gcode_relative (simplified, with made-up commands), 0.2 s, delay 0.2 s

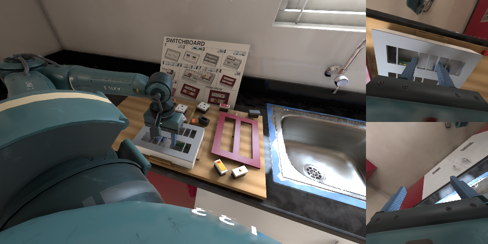R 389 -546 300, 0 0 -100, 0 100 0, 110. L 266 345 66, 0 1 -100, -47 88 0, 48. Base. Head 47 43. Camera 85 60 468, 49 54 -69, 74 -68 0

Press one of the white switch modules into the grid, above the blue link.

T2 G91 G1 X0.1 Y0.1 Z1.3 A0.0 B0.0 C0.0 S62.6
